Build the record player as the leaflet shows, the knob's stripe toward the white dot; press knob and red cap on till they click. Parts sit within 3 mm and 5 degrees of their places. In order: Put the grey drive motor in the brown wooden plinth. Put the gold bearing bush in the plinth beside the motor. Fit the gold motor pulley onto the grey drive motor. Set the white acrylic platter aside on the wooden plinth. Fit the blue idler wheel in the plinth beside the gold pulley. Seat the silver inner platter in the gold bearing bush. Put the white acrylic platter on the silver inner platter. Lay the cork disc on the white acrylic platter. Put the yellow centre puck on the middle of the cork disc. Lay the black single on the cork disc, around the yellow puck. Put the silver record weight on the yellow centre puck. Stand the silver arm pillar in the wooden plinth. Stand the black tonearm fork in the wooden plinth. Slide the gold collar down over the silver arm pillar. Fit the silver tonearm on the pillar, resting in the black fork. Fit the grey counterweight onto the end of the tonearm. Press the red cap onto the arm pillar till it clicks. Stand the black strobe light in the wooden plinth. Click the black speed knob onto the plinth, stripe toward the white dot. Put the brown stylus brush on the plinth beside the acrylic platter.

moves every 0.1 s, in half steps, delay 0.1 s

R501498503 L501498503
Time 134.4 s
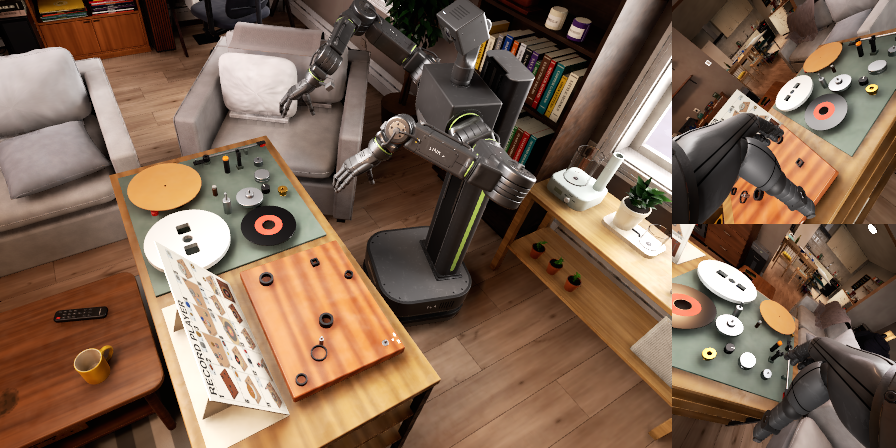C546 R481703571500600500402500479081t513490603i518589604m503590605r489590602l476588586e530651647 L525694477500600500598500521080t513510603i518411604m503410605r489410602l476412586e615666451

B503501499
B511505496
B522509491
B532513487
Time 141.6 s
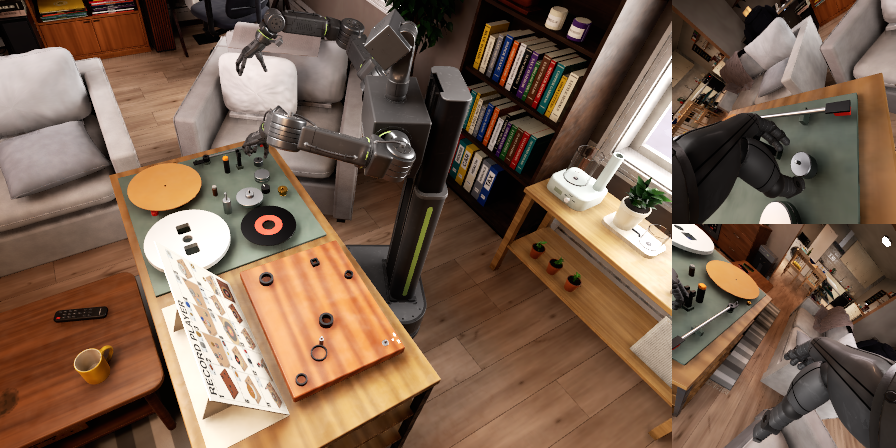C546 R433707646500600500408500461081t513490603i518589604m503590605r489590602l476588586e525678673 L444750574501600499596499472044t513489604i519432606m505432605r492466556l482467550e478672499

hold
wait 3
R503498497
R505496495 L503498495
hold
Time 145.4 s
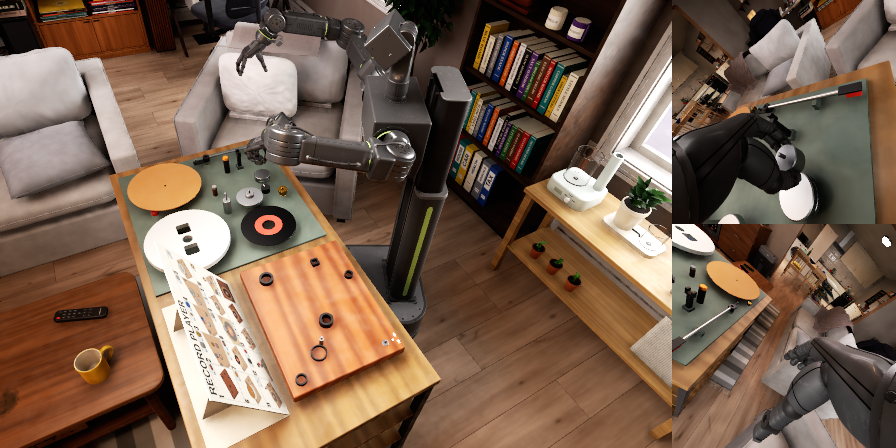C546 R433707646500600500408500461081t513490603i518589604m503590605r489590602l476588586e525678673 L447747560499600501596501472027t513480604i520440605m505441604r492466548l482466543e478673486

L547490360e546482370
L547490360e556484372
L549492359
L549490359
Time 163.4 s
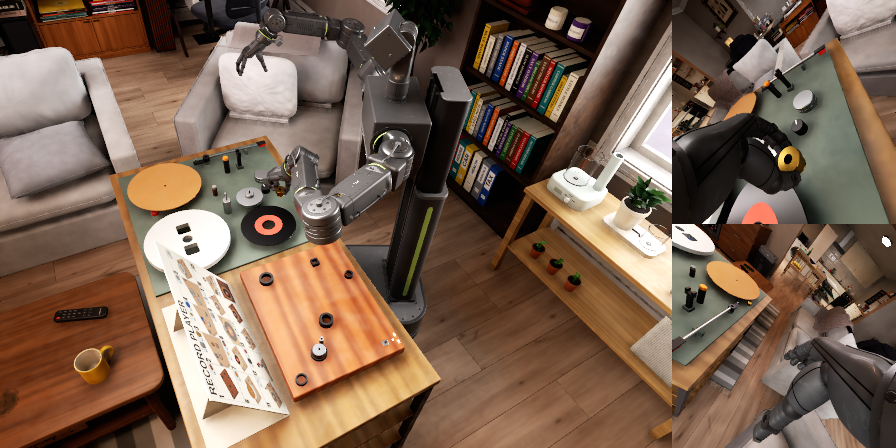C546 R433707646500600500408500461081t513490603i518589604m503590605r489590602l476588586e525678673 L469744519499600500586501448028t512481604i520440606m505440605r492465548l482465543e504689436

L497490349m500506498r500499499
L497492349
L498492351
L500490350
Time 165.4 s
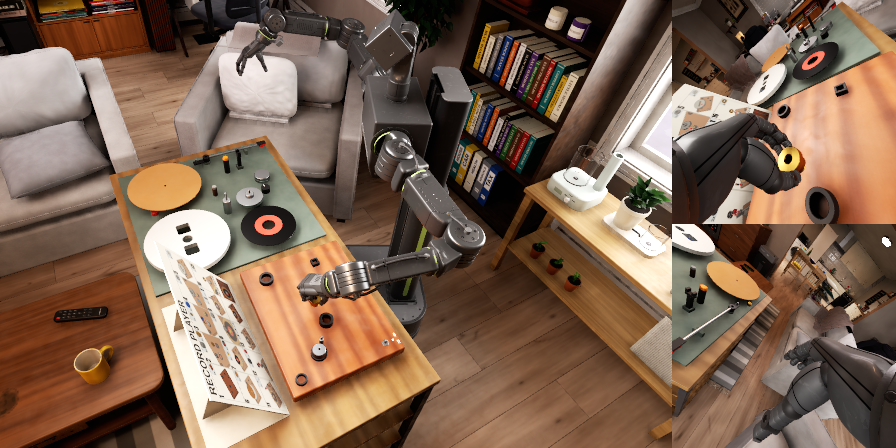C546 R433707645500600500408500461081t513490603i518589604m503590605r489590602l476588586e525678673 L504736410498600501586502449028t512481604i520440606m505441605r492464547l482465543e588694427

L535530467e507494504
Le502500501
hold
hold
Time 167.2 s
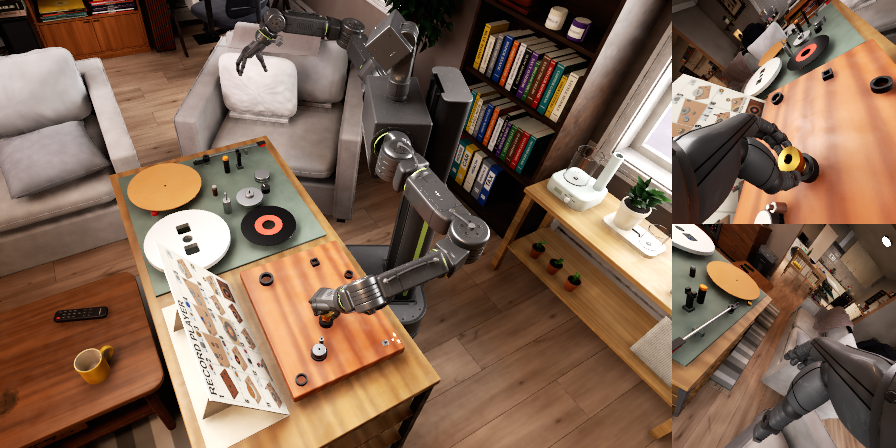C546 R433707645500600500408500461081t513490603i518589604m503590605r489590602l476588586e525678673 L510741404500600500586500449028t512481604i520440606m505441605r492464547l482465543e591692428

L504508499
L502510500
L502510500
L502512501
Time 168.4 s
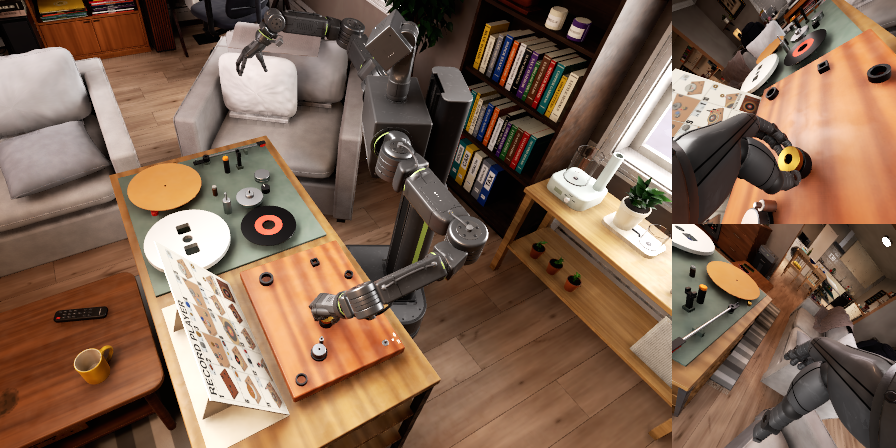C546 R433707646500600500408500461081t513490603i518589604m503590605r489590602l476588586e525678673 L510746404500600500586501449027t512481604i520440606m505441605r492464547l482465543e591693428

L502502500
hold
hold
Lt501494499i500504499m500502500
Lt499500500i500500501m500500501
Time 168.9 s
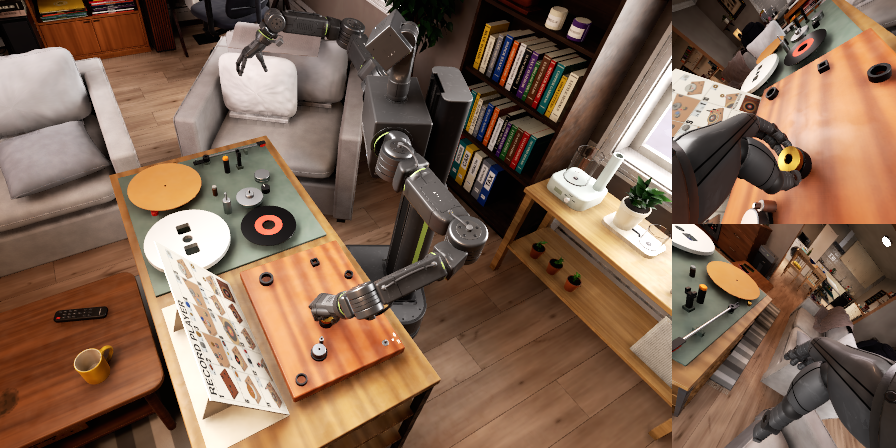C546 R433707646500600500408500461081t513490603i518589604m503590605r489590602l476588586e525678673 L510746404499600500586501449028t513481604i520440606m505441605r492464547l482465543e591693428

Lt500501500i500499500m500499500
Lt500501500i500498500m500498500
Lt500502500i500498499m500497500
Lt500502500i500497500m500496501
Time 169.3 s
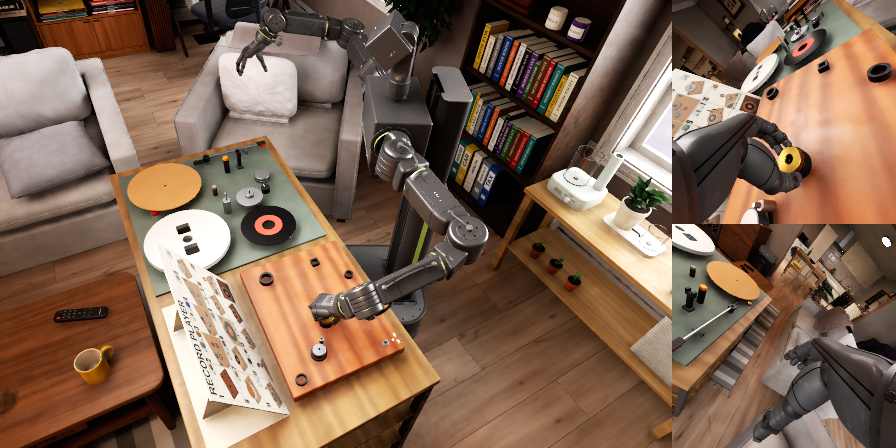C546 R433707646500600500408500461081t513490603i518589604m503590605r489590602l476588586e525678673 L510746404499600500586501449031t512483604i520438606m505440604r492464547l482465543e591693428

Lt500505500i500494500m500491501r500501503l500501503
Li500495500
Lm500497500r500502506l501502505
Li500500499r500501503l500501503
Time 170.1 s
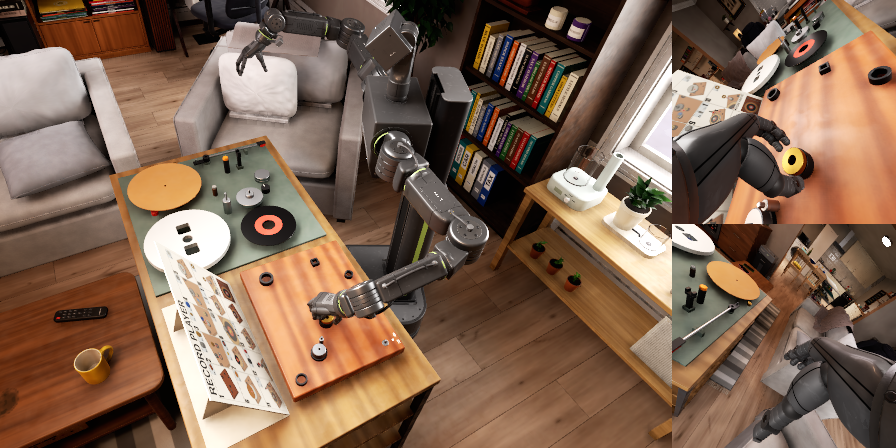C546 R433707645500600500408500461081t513490603i518589604m503590605r489590602l476588586e525678673 L510745404499600500586501449042t512488604i520433605m505433605r492466553l482467548e591692428

L502442501r500500502l501500502
L502462501
hold
hold
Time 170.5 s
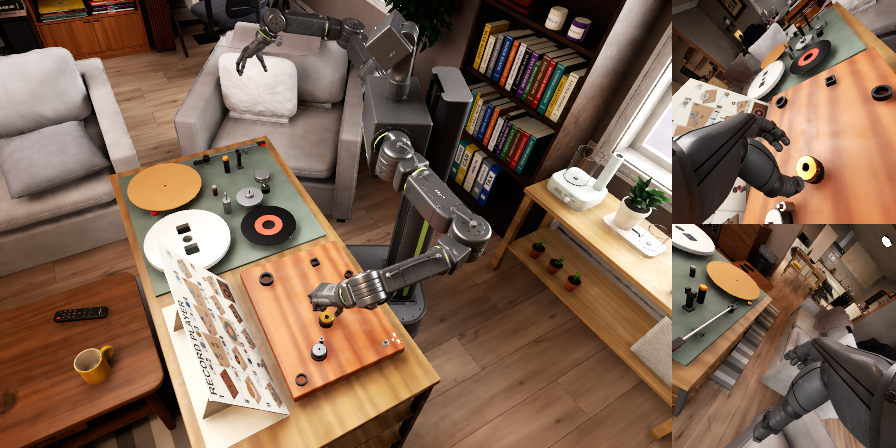C546 R433707646500600500408500461081t513490603i518589604m503590605r489590602l476588586e525678673 L510735404500600500586500449042t512488604i520433605m505433605r492466555l482467550e591691428

hold
hold
B500500503
B499502513
B498504528
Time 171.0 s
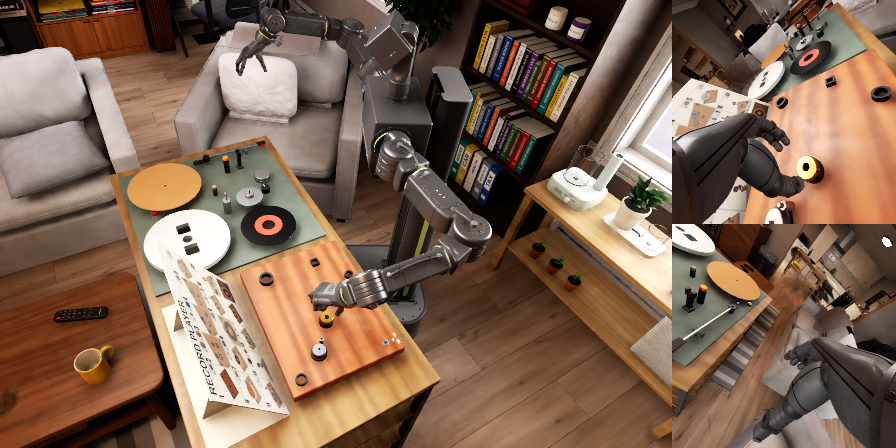C546 R433707645500600500408500461081t513490603i518589604m503590605r489590602l476588586e524678673 L510735404500600500586500449042t512488604i520433605m505433605r492466556l482467550e592691428

B498506543
L504502497500500500500 B497507555
B496509564
B496510571
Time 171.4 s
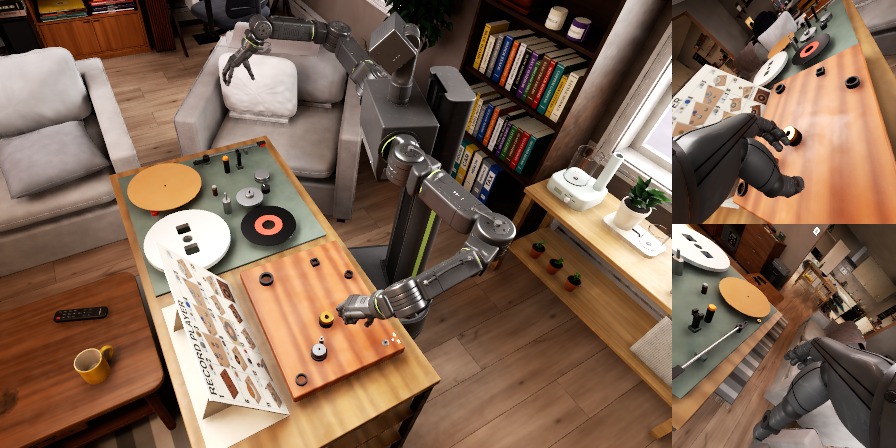C546 R422707623500600500414500449081t513490603i518589604m503590605r489590602l476588586e512678665 L532735395500600500592500461042t512488604i520433605m505433605r492466556l482467550e606691429

B496510575
B495510576
B495510573
B496509567
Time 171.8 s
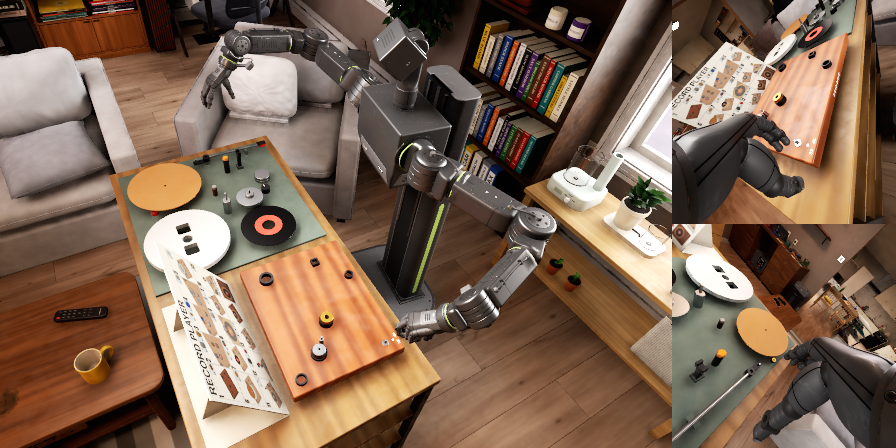C546 R412707591500600500425500434081t513490603i518589604m503590605r489590602l476588586e490678646 L563735387500600500598500479042t512488604i520433605m505433605r492466556l482467550e633691436

B497508558
B498506547
B498505533
B499503518
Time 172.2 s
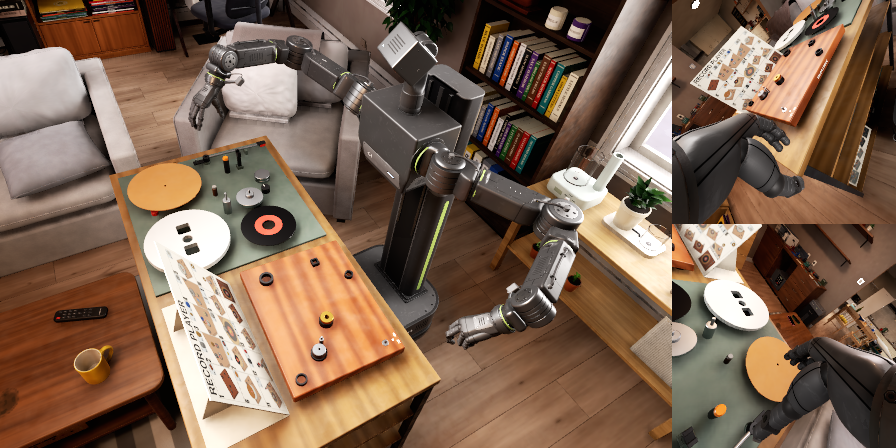C546 R409707557500600500439500421081t513490603i518589604m503590605r489590602l476588586e476678628 L595735385500600500600500497042t512488604i520433605m505433605r492466556l482467550e653691446

B500501509
B501501514
B502504527
B503506542
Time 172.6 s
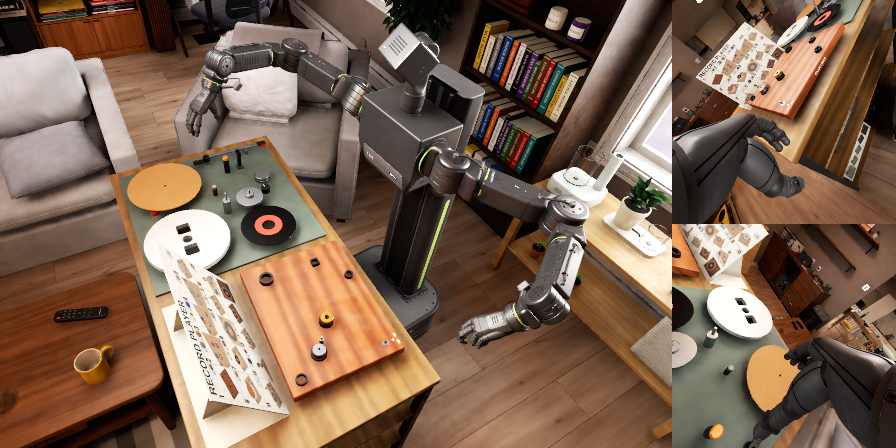C546 R409707550500600500442500418081t513490603i518589604m503590605r489590602l476588586e473678622 L602734386500600500600500502042t512488604i520433605m505433605r492466556l482467550e658691449

L503502497 B504508555
B504509565
B505510571
B505510575
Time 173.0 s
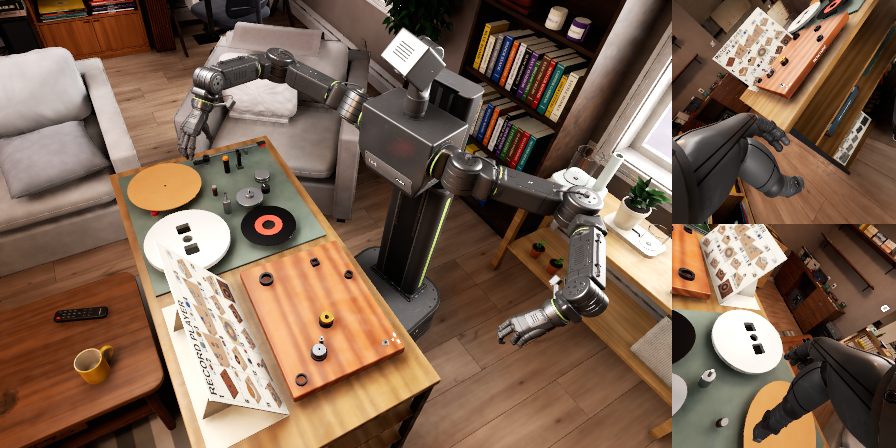C546 R410707523500600500454500411081t513490603i518589604m503590605r489590602l476588586e462678603 L624735388500600500599500516042t512488604i520433605m505433605r492466556l482467550e671690459

B505510575
B504510572
B504509565
B504508556
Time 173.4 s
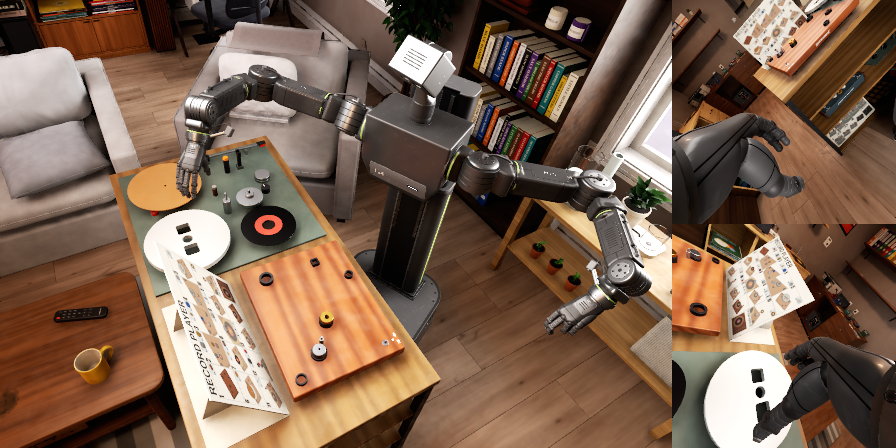C546 R420707479500600500477500403081t513490603i518589604m503590605r489590602l476588586e452678573 L660735399500600500592500539042t512488604i520433605m505433605r492466556l482467550e687691477

B503506544
B502504529
B501502514
hold
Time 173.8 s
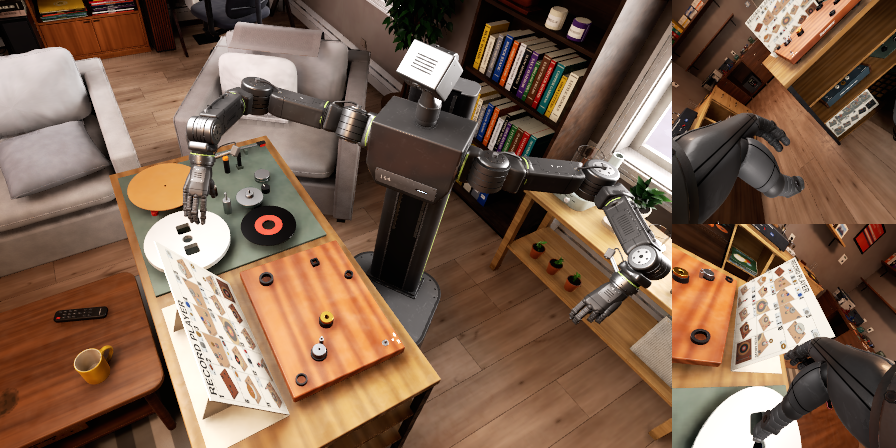C546 R428707460500600500488500401081t513490603i518589604m503590605r489590602l476588586e449678553 L675735406500600500587500549042t512488604i520433605m505433605r492466556l482467550e695691489

hold
hold
hold
hold
hold
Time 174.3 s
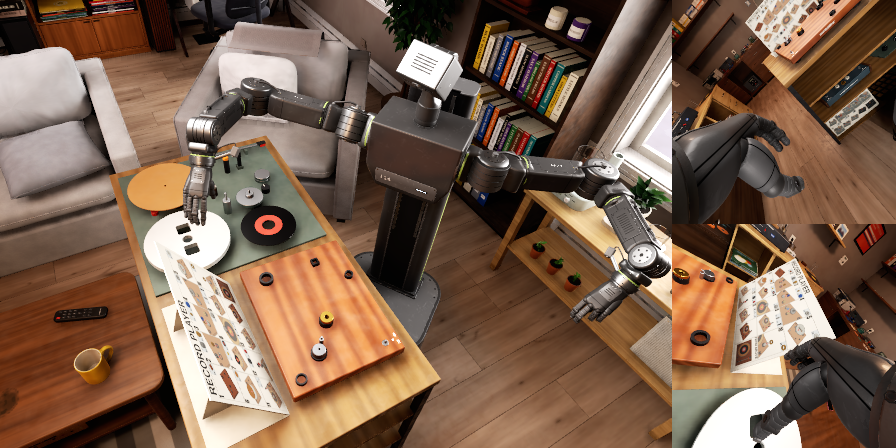C546 R428707459500600500488500401081t513490603i518589604m503590605r489590602l476588586e449678552 L676735407500600500587500549042t512488604i520433605m505433605r492466556l482467550e695691490

Rr500496501
Ri501500500m501500500r500476499l501487505
Ri502500500r501450481l504461502
Rm502500500r502451459l506447481
Rr502473457l505462461
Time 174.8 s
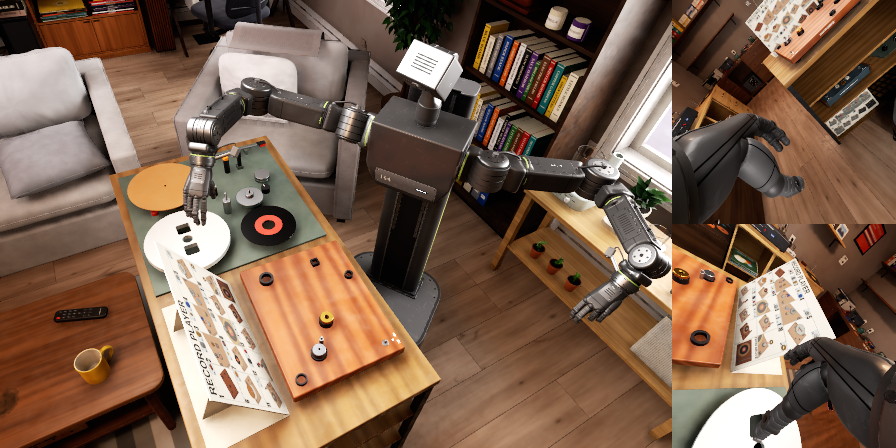C546 R428707459500600500488500401081t513490603i519589604m504590605r489561599l478570591e449678552 L676735407500600500587500549042t512488604i520433605m505433605r492466556l482467550e695691490

Rl502485465
Rl500500482
Rl500500496
R498494507t500504501i500493501m500496500r500500499l500500498 L499492499
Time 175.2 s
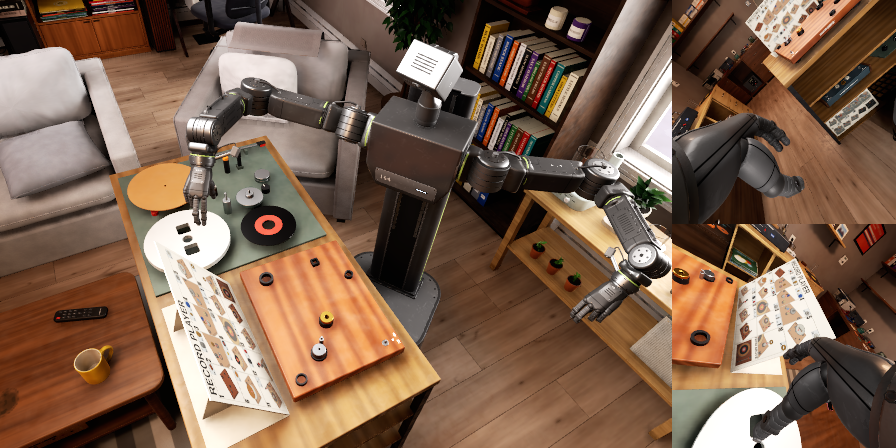C546 R428707459500600500488500401081t513489603i520589604m505590605r491534557l482532552e449678552 L676735407500600500587500549042t512488604i520433605m505433605r492466556l482467550e695691490

R492482515t500510501i500487501m500490500 L495472491e502482490
R482478533500506500500t500511501i500486501m500488500e500498506 L487454474500496500500e500472476
R465494559500518500500t500513500i500489500m500488500e507520540 L471444445500488500500
R450516584500530500500t500512500i500489500m500488500 L457442418500480500500
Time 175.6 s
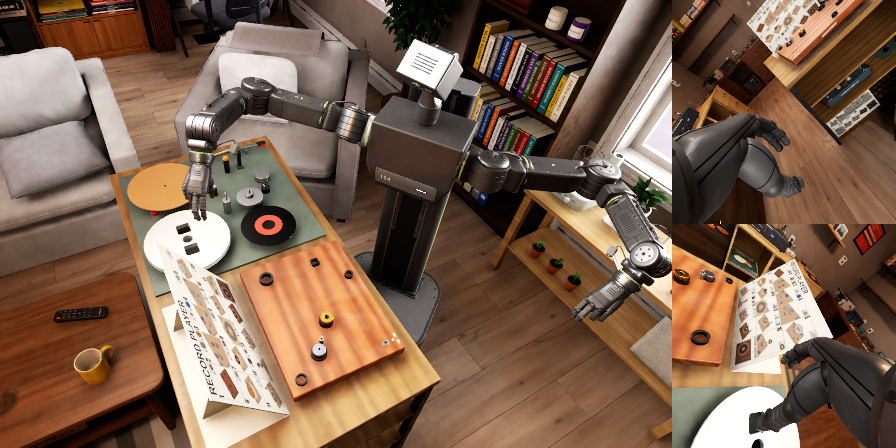C546 R427705461500600500488500401068t513498605i520577606m505581605r491534556l482532550e450678553 L675731405500600500587500550042t512488604i520433605m505433605r492466556l482467550e695688488

R436536605500536500500t500512500i500489500m500488500 L446442397500474500500
R429544615500538500500t500512500i500491500m500488500 L442442390500472500500
R426548620500540500500t500504500m500495500 L442446390500472500500
R426548623500540500500t500503500m500495500 L447460402497476500500
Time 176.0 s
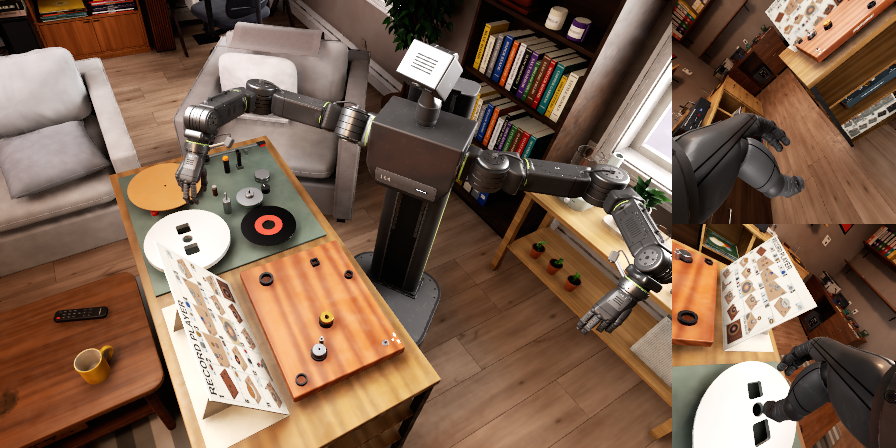C546 R419708473500600500473500404042t513511605i520565606m505567605r491534556l482532550e452685564 L669723393500600501581500558042t512488604i520433605m505433605r492466556l482467550e694685475

R427548624501540501500t499500500m500499500 L463490428497484500500
R427550624501540501500t500508499i500495499m500495499r500500499l501501499 L478514455
R427548624501540501500t500501500i500499500m500499500l501500500e532544549
R427548624501540501500t500501500e528540539 L497512494
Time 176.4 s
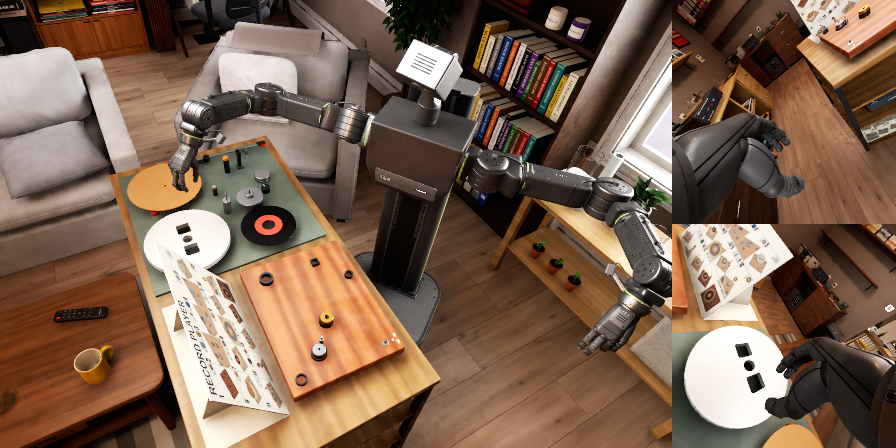C546 R405717495500600499450500413032t512517604i520560605m505561605r491534556l482533550e457693574 L661719377500600501573500568042t512488604i520433605m505433605r492466556l482467550e690685463

R426548623501540501500e528538534
R426548623500540500500e523526528
R426550623500540500500e522524524
R426550623501540501500
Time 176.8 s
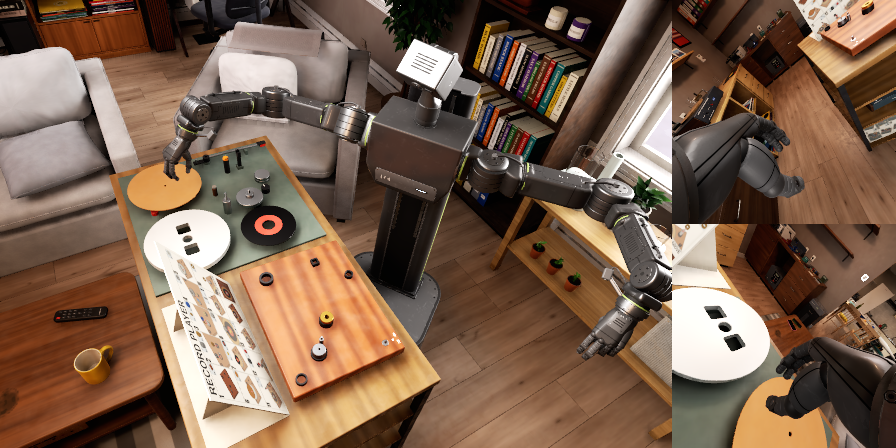C546 R393725515500600499432500427030t512518604i520560606m505561605r491534555l482532550e462699581 L660720376500600500573500568042t512488604i520433605m505433605r492466556l482467550e690685462

R426548623501538501500
R426548623501540501500
R426548623501540501500
R426548623503540500500e492498488
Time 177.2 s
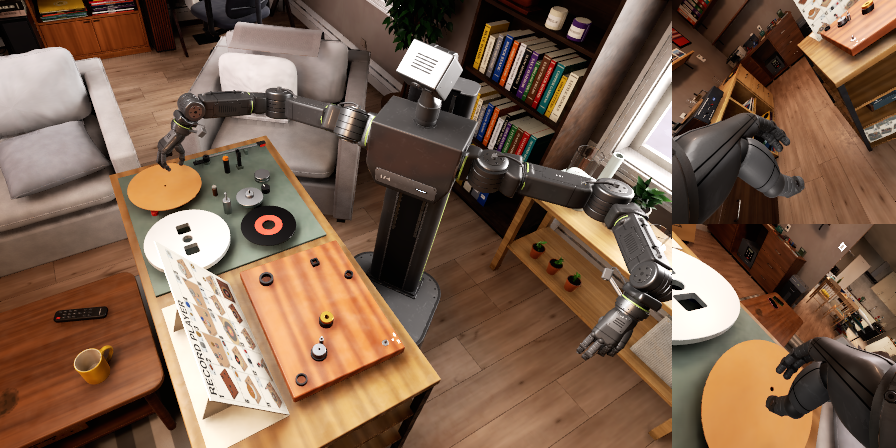C546 R383732532501600499419500441030t512518604i520560606m505561605r491534555l482532550e464702583 L660720376500600500573500568042t512488604i520433605m505433605r492466556l482467550e690685462

R424548621501540501500
R427546616501538501500
R435544603503536503500
R448542583503530503500
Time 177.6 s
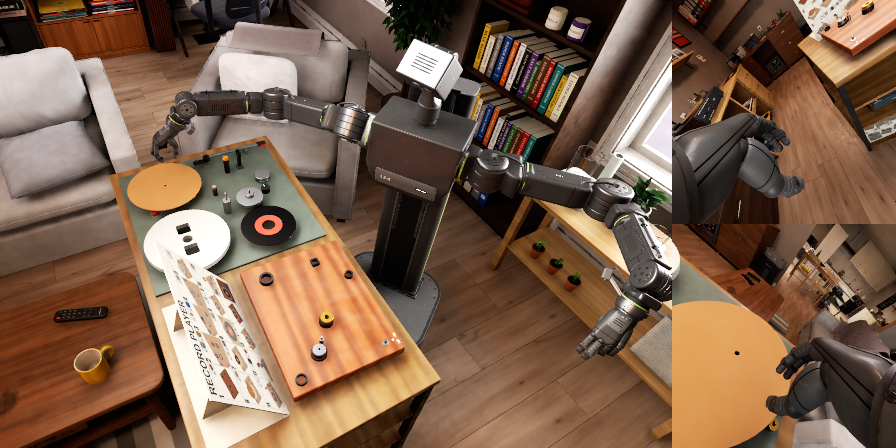C546 R369742554501600499407501463030t512518604i520560606m505561605r491534555l482532550e462701580 L660720376500600500573500568042t512488604i520433605m505433605r492466556l482467550e690685462

R465546557
R477544534
R487528518
R493512510
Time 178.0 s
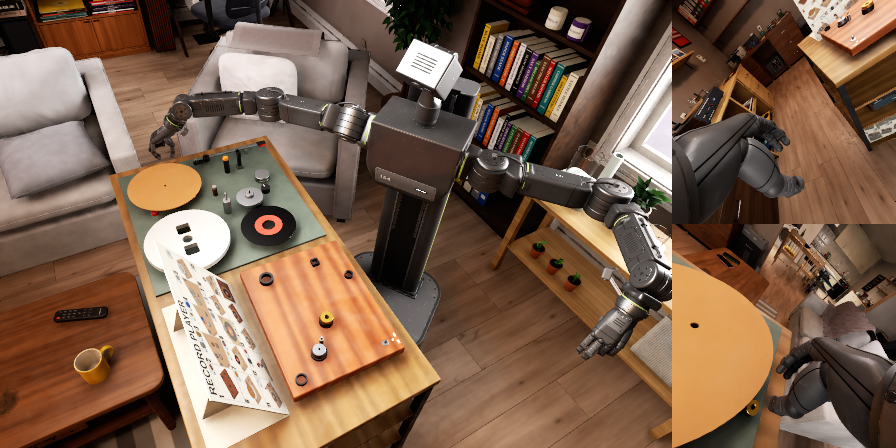C546 R363750565501600499403501475030t512518604i520560606m505561605r491534555l482532550e458698575 L660720376500600500573500568042t512488604i520433605m505433605r492466556l482467550e690685462

R498500504501502501500
hold
R501498501
hold
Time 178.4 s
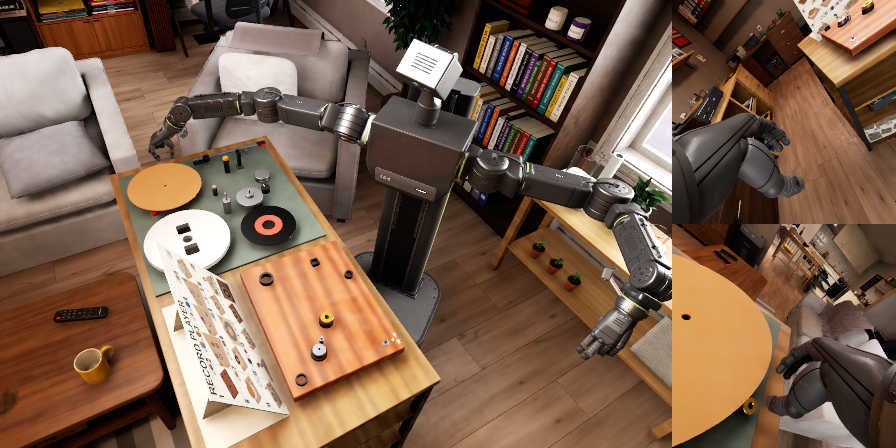C546 R362751566500600500403500476030t512518604i520560606m505561605r491534555l482532550e457698573 L660720376500600500573500568042t512488604i520433605m505433605r492466556l482467550e690685462

hold
hold
L503500500
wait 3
R503514500
R507528499
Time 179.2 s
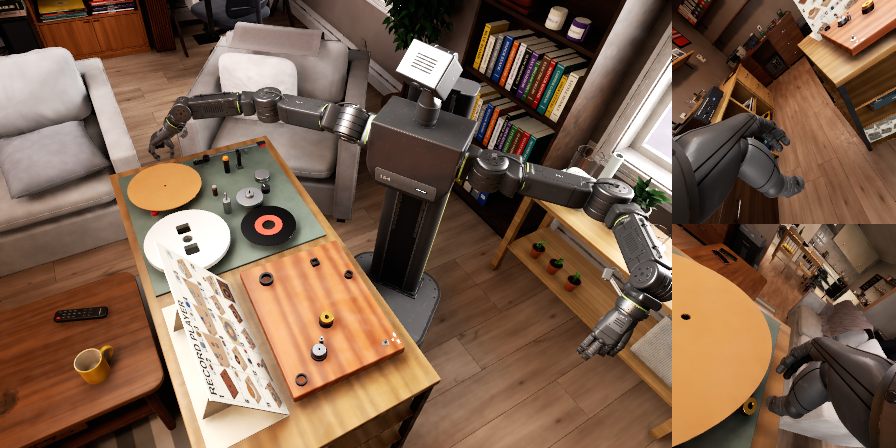C546 R361751566500600500403500476030t512518604i520560606m505561605r491534555l482532550e457698573 L660720376500600500573500568042t512488604i520433605m505433605r492466556l482467550e690685462

R510530491
R512520481
R514508471
R516500467499500501500
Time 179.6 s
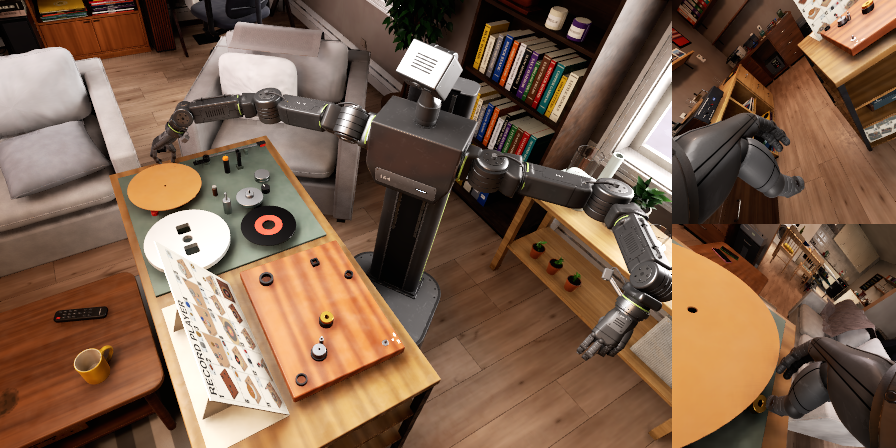C546 R363756565500600500403500476030t512518604i520560606m505561605r491534555l482532550e458699574 L660720376500600500573500568042t512488604i520433605m505433605r492466556l482467550e690685462

R517500465
R515498469t501500500
R508498482
R501496499
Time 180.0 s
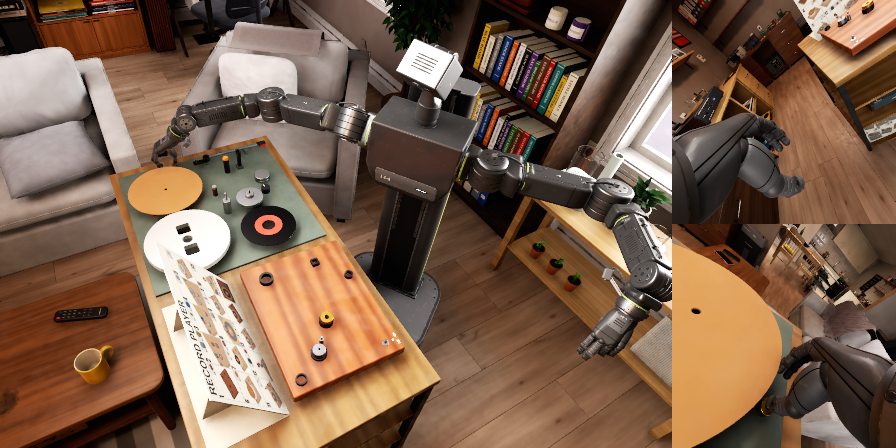C546 R365756559500600500403500476030t512518604i520560606m505561605r491534555l482532550e460700577 L660721376500600500573500568042t512488604i520433605m505433605r492466556l482467550e690685462

R498496507
hold
hold
hold
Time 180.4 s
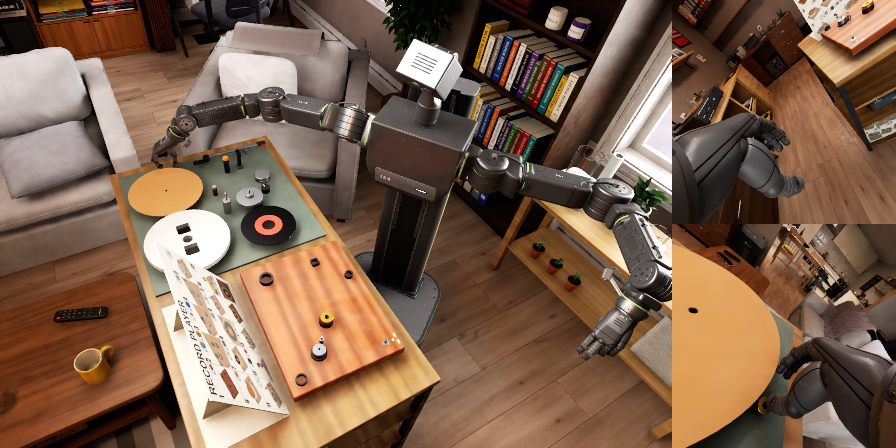C546 R365755559500600500403500476030t513518604i520560606m505561605r491534555l482532550e460699577 L660720376500600500573500568042t512488604i520433605m505433605r492466556l482467550e690685462

hold
hold
hold
R499500501
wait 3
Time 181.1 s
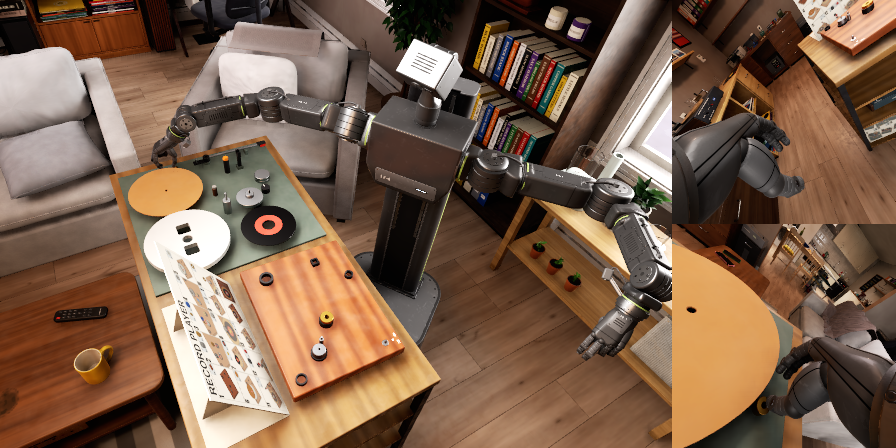C546 R365755559500600500403500476030t513518604i520560606m505561605r491534555l482532550e459699577 L660720376500600500573500568042t512488604i520433605m505433605r492466556l482467550e690685462

hold
R503482503
R507466507
R520458522
R531464537
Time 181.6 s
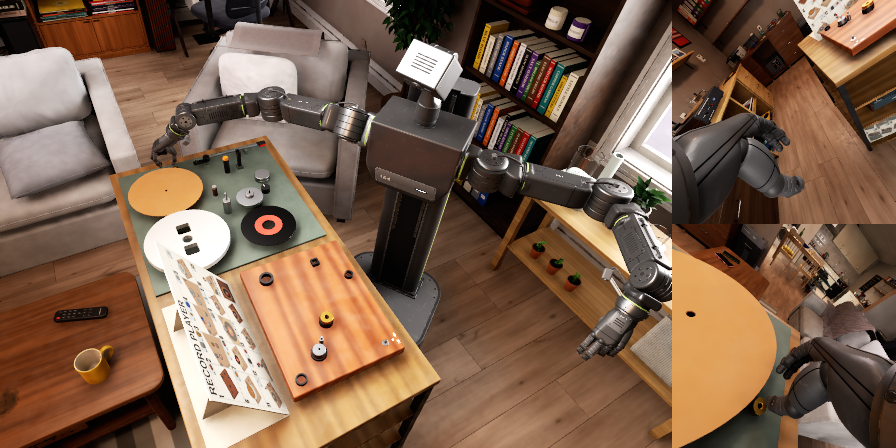C546 R365752559500600500403500476030t513518604i520560606m505561605r491534555l482532550e460699578 L660720376500600500573500568042t512488604i520433605m505433605r492466556l482467550e690685462

R530486538
R520510528e519522521
R509518513
R504514504
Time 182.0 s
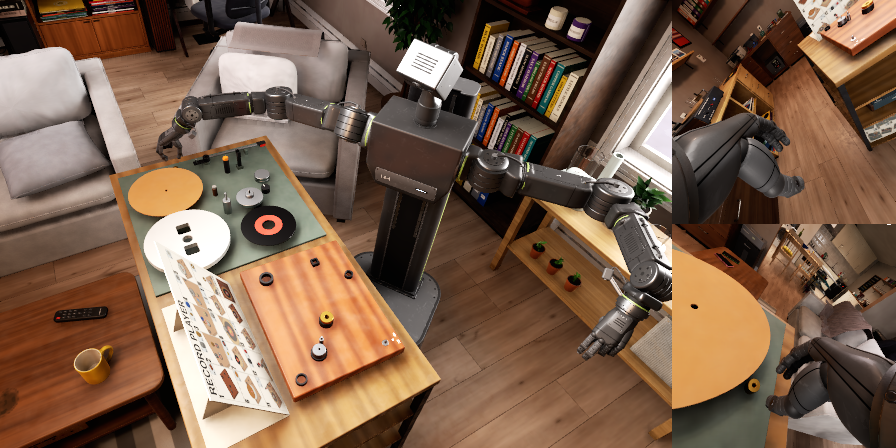C546 R369751565499600500403499476030t513518604i520560606m505561605r491534555l482532550e464701583 L660720376500600500573500568042t512488604i520433605m505433605r492466556l482467550e690685462

hold
hold
hold
R503484497500502500500
R505470493501506499500
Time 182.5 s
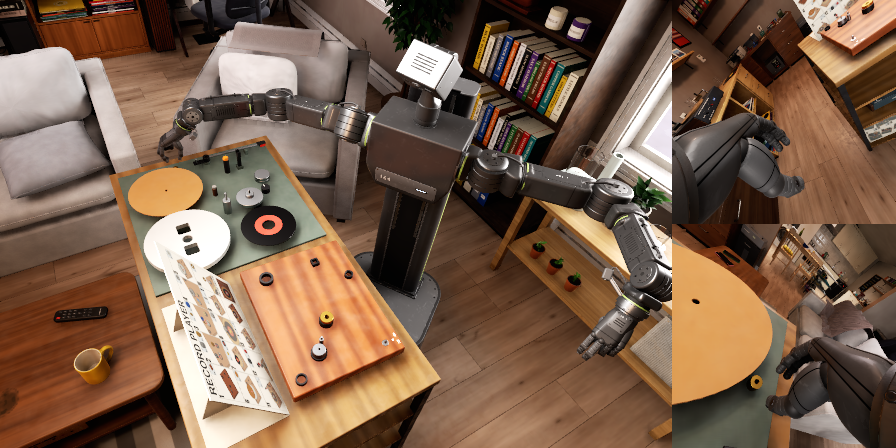C546 R369752565500600500403500476030t513518604i520560606m505561605r491534555l482532550e465703584 L660720376500600500573500568042t512488604i520433605m505433605r492466556l482467550e690685462

R505466487501518499500
R506476483500528500500
R508490482500538500500
R508502482500538500500
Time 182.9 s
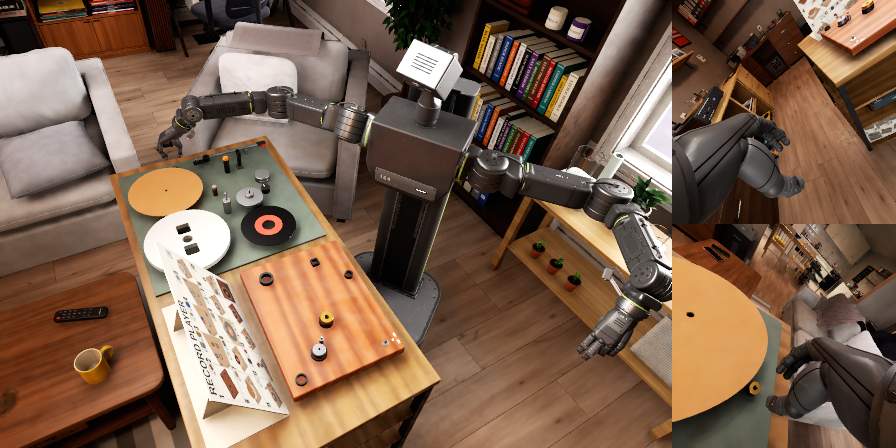C546 R370747563500600500401500486030t513518604i520560606m505561605r491534555l482532550e465701584 L660720376500600500573500568042t512488604i520433605m505433605r492466556l482467550e690685462

R508518485500528500500
R506530489500516500500
R505528493
hold
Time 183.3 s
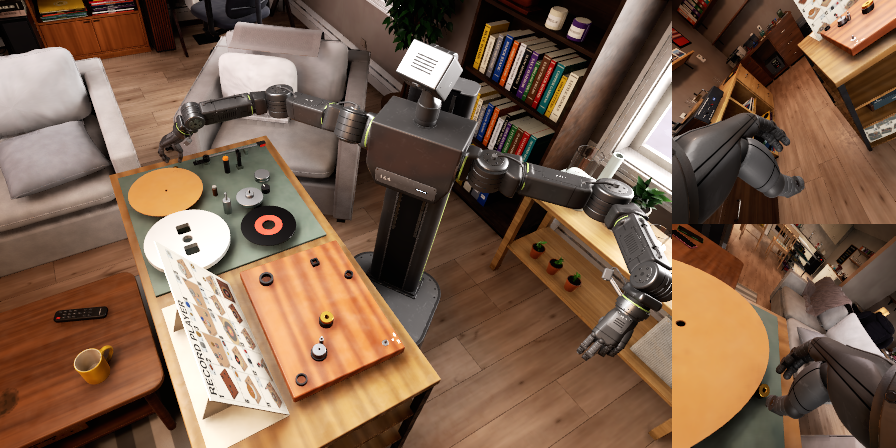C546 R371751560500600500400500501030t513518604i520560606m505561605r491534555l482532550e465701585 L660721376500600500573500568042t512488604i520433605m505433605r492466556l482467550e690685462

hold
hold
hold
R500514500
R500528500
